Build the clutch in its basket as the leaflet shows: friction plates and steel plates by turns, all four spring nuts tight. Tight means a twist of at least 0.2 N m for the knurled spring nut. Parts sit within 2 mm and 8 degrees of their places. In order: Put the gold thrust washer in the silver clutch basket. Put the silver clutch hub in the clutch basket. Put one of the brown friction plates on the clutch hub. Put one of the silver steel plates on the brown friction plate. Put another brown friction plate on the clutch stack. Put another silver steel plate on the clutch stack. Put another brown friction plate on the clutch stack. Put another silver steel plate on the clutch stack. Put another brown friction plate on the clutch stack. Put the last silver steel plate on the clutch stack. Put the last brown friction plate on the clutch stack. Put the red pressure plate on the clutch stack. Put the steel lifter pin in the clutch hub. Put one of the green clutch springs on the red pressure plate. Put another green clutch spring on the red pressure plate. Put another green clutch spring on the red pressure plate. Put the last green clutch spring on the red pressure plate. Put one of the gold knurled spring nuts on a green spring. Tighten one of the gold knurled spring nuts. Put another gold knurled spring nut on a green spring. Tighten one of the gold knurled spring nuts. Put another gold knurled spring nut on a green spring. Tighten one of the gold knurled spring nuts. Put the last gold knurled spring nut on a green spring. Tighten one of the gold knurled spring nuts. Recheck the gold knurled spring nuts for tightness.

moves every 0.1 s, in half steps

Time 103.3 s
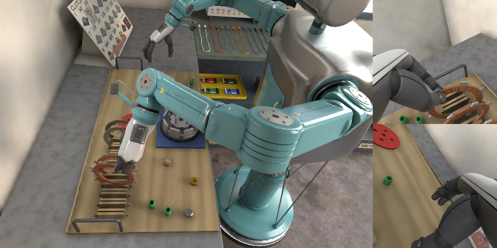C546 R485645484500600500411500454079t515500624i524594625m506594625e559599546 L471633339461592499496499600000t515460624i517447626m506456566e543581320

L531410501e526452487
L537410504502500499500m500500497e526458487
L538420508506500498500e526464487
L536444520515502496500
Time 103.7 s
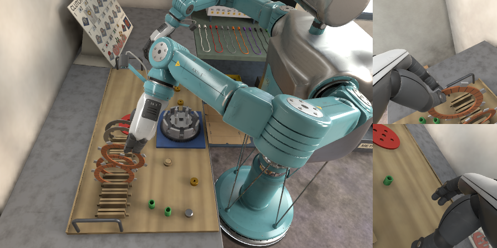C546 R485645484500600500411500454079t515500624i524594625m506594625e559599546 L478615341462592502496496600000t515460624i517447626m507456563e548572317

L534470529522504492500m500499499
L530494537529504492500
L525508541534504491500
L525516544538506490500
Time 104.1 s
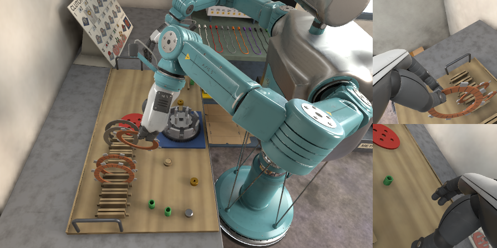C546 R485645484500600500411500454079t515500624i524594625m506594625e559599546 L485614350468592524498474597000t515460624i517447626m507455563e551572314

L527516543538506490500
L527516543537504491500
L528514544537504491500
L526516546537506491500
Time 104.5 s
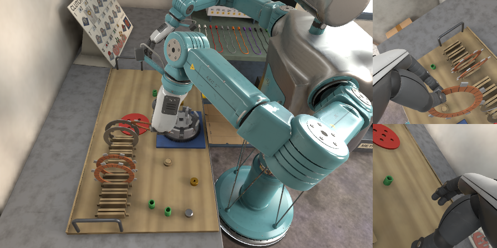C546 R485645484500600500411500454079t515500624i524594625m506594625e559599546 L491617361474583549499449586000t515460624i517447626m507455563e553576310

L528516544537506491500e513516482
L528518544537506491500t503492497
L526518546538506490500
L528524547538506490500
